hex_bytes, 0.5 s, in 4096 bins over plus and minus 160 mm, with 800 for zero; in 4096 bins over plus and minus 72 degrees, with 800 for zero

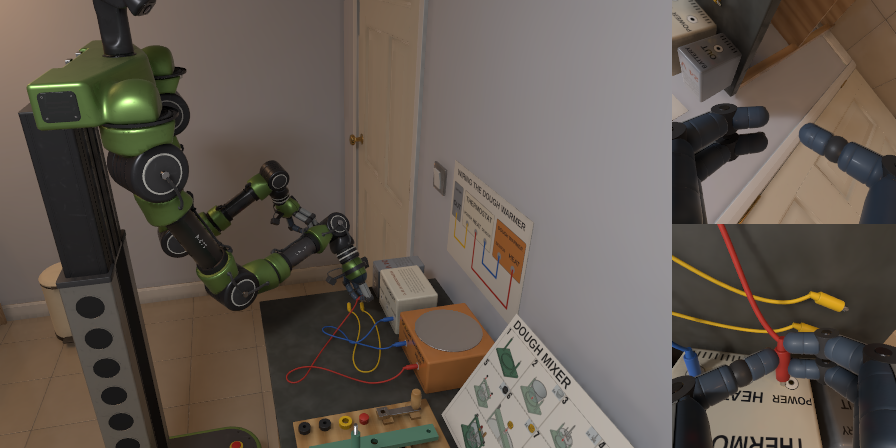R 61 890 1277, 19 97 12, -50 -1 87, 4, tips 0 -12 127, 12 8 130, -12 9 130. L -95 801 1530, 63 76 -12, -55 56 62, 23, tips 0 20 129, 12 -20 131, -12 -20 130. Base. Camera 1808, -1 45 89, 100 1 0

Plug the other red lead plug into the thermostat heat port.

7446AC93882291C92FFFF8008008008008008008008008007FD800804800800800D1E800800800800800800800800800800800800
